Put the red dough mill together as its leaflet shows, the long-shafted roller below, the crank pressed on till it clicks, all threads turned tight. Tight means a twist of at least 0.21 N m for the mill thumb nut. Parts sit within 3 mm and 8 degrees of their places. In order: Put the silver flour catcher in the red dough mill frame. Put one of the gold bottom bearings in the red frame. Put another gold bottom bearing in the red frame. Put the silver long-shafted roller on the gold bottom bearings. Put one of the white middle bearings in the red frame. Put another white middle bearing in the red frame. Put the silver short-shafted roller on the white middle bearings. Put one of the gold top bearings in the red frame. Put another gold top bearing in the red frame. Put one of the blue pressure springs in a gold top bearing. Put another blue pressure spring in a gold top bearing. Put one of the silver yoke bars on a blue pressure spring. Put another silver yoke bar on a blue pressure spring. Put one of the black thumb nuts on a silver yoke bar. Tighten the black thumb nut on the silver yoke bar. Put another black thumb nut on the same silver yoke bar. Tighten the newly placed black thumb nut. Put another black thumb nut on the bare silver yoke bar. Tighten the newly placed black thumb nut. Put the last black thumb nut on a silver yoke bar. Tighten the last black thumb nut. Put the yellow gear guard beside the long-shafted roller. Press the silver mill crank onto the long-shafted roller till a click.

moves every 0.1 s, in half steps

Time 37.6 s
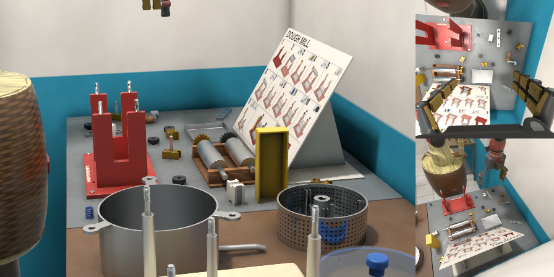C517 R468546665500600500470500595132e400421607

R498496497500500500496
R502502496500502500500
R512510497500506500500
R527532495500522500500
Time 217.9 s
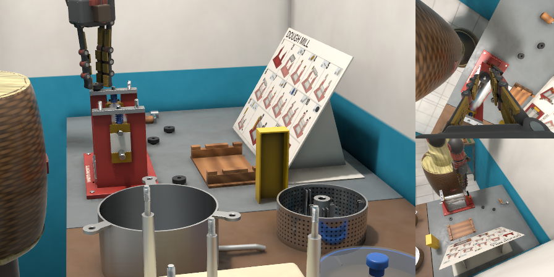C517 R436575619500600501579499562028e384420589

R499496498500606500500
R501496497499600498500
R501496495499564498500
hold
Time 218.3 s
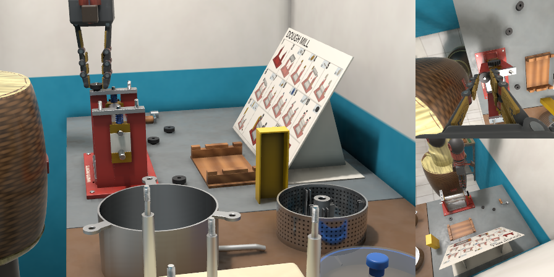C517 R436575619501600500600499503028e384420589

R501498497500506500500
hold
R501496497500508500500
R501496497500546500500
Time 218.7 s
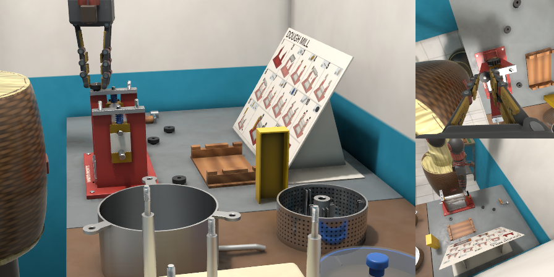C517 R436575619500600500600500498027e384420589

R502496499500580500500
R502498499499564498500
hold
R500498496501506497500
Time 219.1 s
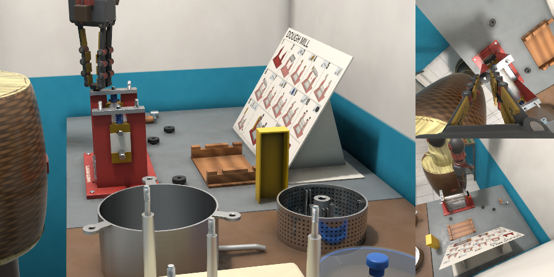C517 R436575620500600500592500460027e384420590

hold
hold
R500496496500500500513
hold
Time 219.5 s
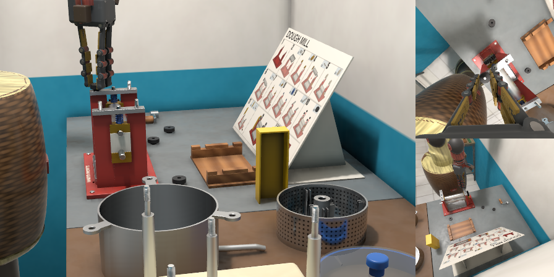C517 R436575620500600501591500459027e384420589

hold
hold
hold
hold
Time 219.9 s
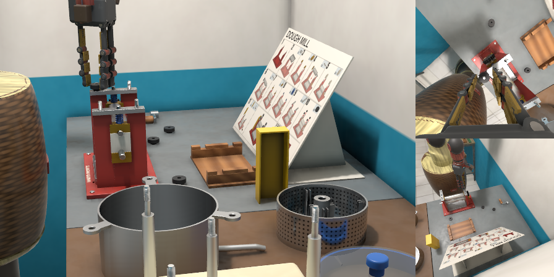C517 R436575619501600501591500459040e384420589

hold
hold
hold
R503482501500492500500
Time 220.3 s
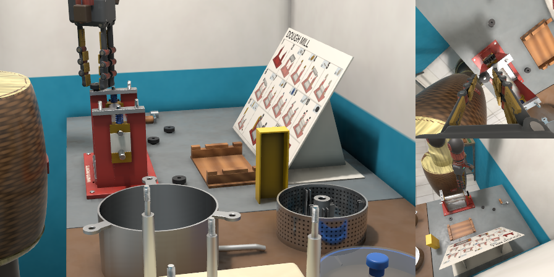C517 R436575619500600500592500460040e384420589

R507468508500480500506
R523468531500456500500
R535480551500432500500
R544498558500418500500
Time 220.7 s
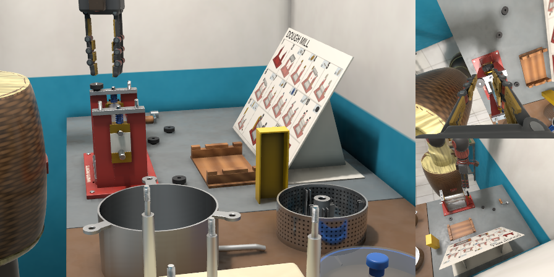C517 R442570627501600500600499497041e385420591

R541514553501414502500
R534522545501414502500
R529524541502412499500
R527526537502412499500
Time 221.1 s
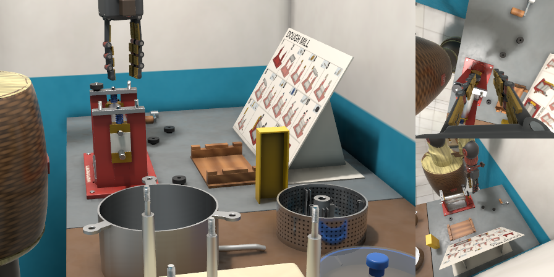C517 R449575638500600499581501558046e395423599

R525530534503414501500
R525534534503414501500
R524536532502414499500
R524536532502412499500
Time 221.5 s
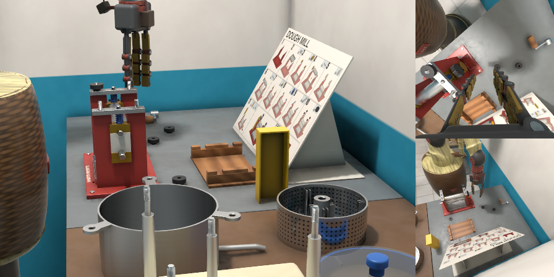C517 R455583646499600499530501595046e405429608

R523540531502412499500
R522546529502414499500
R522554529502414499500
R522566529502414499500
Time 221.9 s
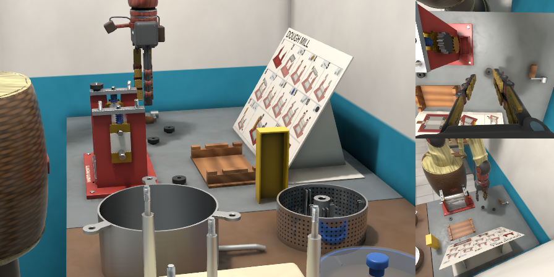C517 R460595653500600499467501594046e414436616

R520576525502420499500
R512576516502448499500
R505568509502478499500
R501548502
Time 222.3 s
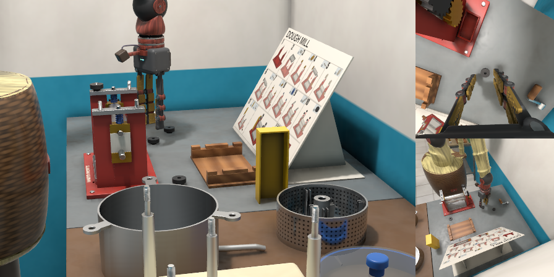C517 R463611657499600499438500579046e424448625

R499528498
R498510497
hold
hold
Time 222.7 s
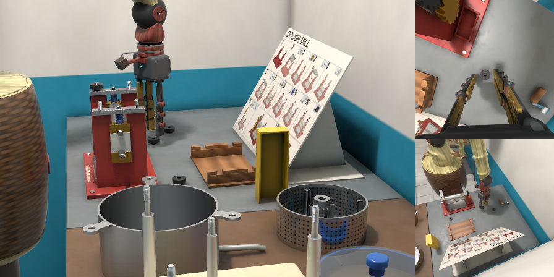C517 R463613656500600500439500579046e426451627

hold
R500508500
R498520501502502499500
R497524499
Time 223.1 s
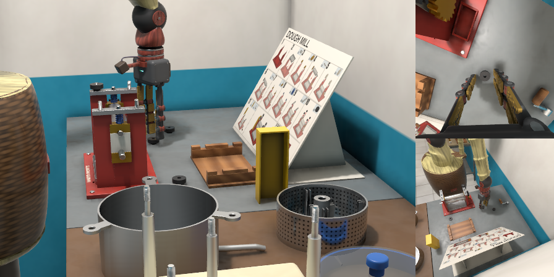C517 R463617657500600500439500580046e427453628

R499516498502500499500
R498508497
hold
hold
R499496498500500500472
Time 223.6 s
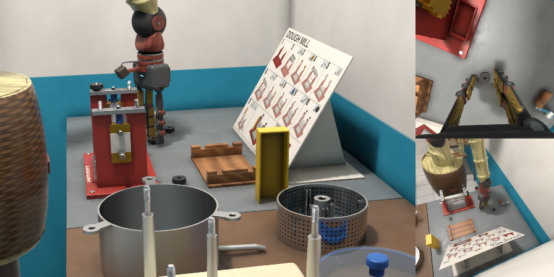C517 R463619657500600500439500579046e428455628

hold
hold
hold
hold
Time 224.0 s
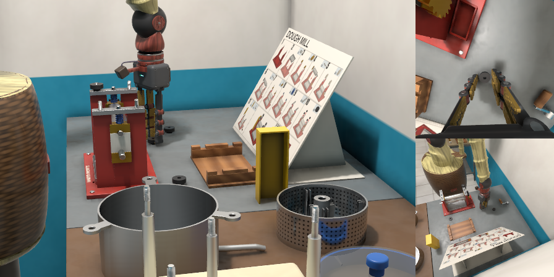C517 R463619657500600500439500579032e428455628

hold
hold
hold
hold
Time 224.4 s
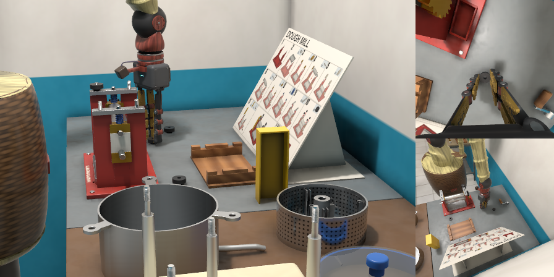C517 R463619657500600500439500579027e428455628

hold
hold
hold
R499482498
R498464497500496500500
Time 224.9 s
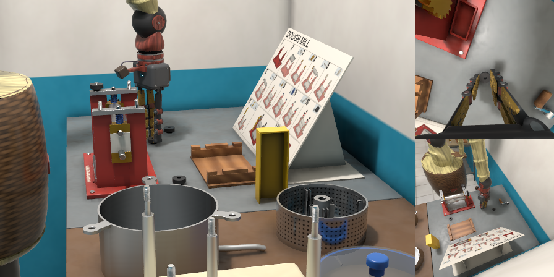C517 R463618657500600500439500579027e428454628

R499438494500470500500
R496424489500442500500
R495422484500426500500
R493430481501420502500
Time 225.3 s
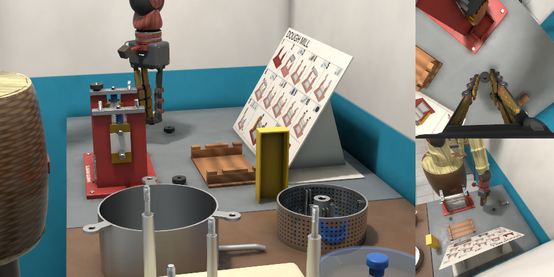C517 R462604655501600501415500553027e421444622

R495440480501418502500
R496446477500416500500
R493448476498416501500
R492450475498416501500
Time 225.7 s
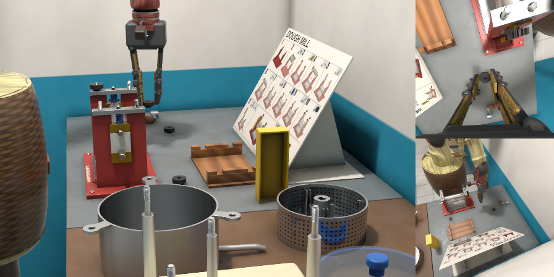C517 R461592650500600501400500494027e414436615

R491452473500418500500
R493454472500418500500
R493454472500416500500
R491454468500416500500
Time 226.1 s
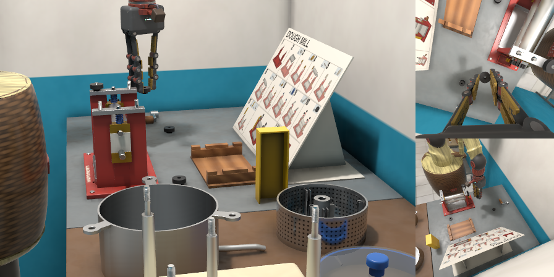C517 R459583645500600501422500437027e408430608

R489454467500418500500
R489454462500418500500
R490452459500416500500
R487450454498418501500
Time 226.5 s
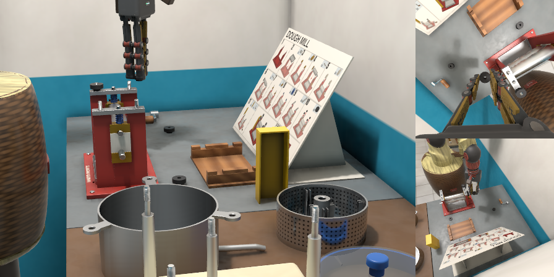C517 R457573638500600501473501404027e400425600

R482446443498426501500
R480448435500436500500
R482476443500462500500
R487508459
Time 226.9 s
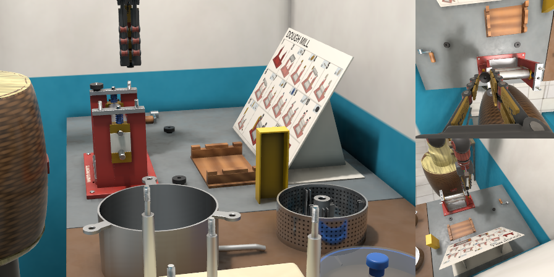C517 R454564626500600501517501401027e389420591

R495524480
R500522493498500501500
R499510498
hold
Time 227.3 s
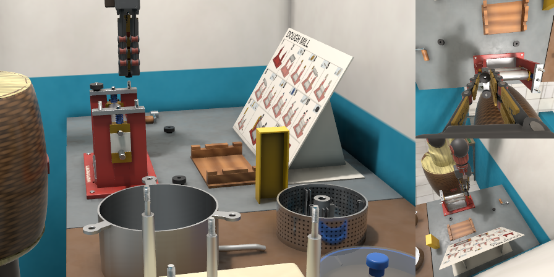C517 R454569623499600499517499402027e392421592

hold
R498496497
hold
hold
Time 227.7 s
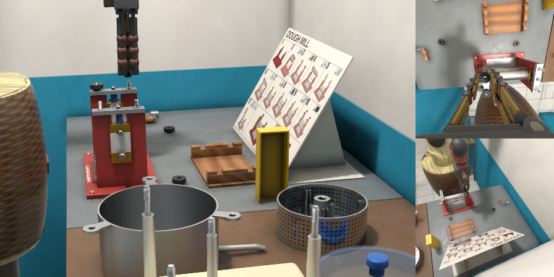C517 R453569623499600500517500402027e392421592

hold
R501498497502500499500
R501500497
R501504497501500497500
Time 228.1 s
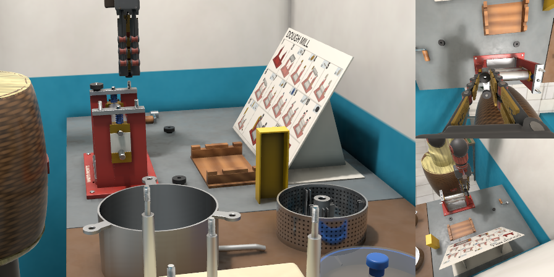C517 R454569623500600500517500402027e392421592

R501506497
R498508497
R498512497
R498514497
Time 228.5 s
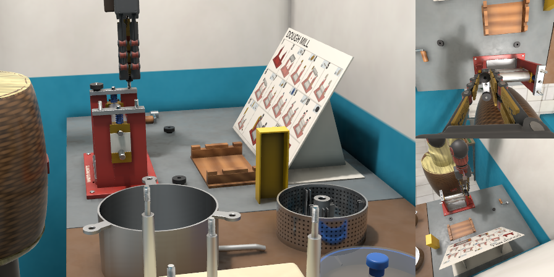C517 R454572623501600500517500402027e393422593

R498512497
R498510497
R498508497
R498504497
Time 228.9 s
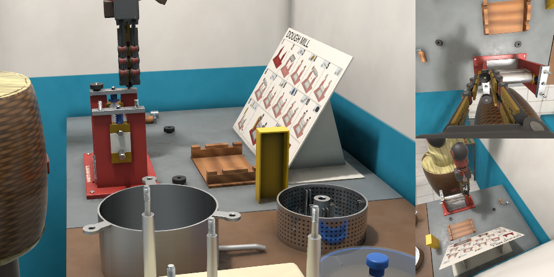C517 R453574623501600500517500402027e395423594

hold
hold
R500502496501546502500
R500502496501592502500
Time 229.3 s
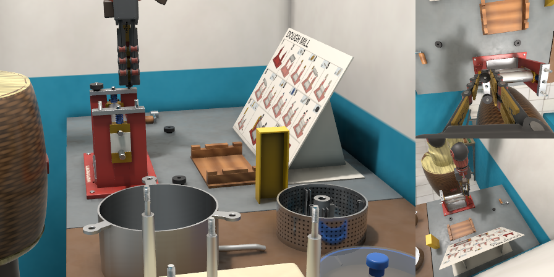C517 R454574623500600500505500400027e395423594

R500502496500612500504
R498502497500612500500
R498502497500612500500
R498502497500614500500
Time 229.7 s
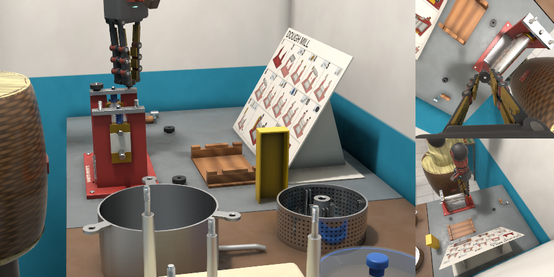C517 R454574623500600501431501428027e395423594

R499502498500614500500
R499502498501614502500
R499502498503614501500
R499502498500614500500
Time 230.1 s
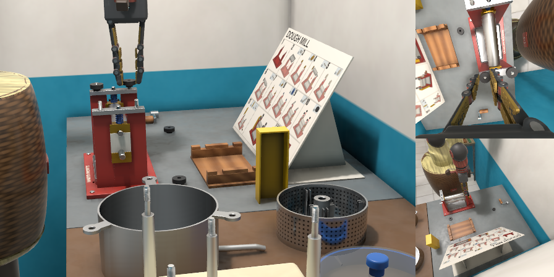C517 R454574623500600501400500503027e395423594

R499502498500612500500
R499502498500612500500
R500502500503614501500
R500502500503614501500
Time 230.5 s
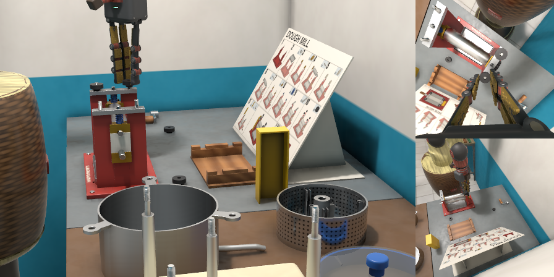C517 R453574623501600501434500575027e395423594

R500502500502614499500
R500502500500614500500
R502502499500614500500
R502502499502612499500
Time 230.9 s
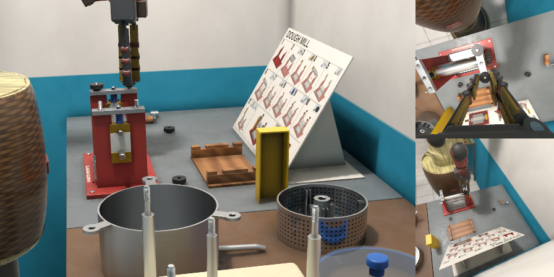C517 R453574623501600500512500599027e396423594

R502500499502612499500
R502500499502614499500
R502500499502614499500
R502500499502614499500
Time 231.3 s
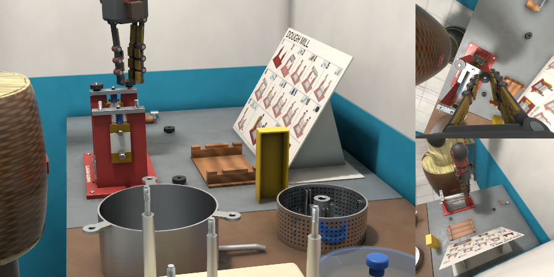C517 R453574623501600500581499559027e395423594

R502500499502614499500
R501500497500614500500
R502500496500612500500
R502500496500612500510
